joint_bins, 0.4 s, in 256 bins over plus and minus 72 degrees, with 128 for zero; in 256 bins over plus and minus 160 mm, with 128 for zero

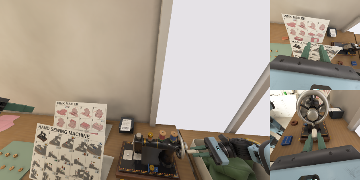R joints 85 71 -112 88 -8 58 -131, 403 -311 949, 10 93 -36, 98 -4 17, 17. L joints 54 109 -22 128 -77 59 19, 374 413 1255, 67 -15 -73, -23 -97 0, 30. Torso joints 510. Base. Camera 115 1 1465, 89 2 -45, 2 -100 0

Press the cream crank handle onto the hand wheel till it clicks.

121 123 129 122 140 136 133 22 128 128 128 128 128 128 128 69 128 128 128 128
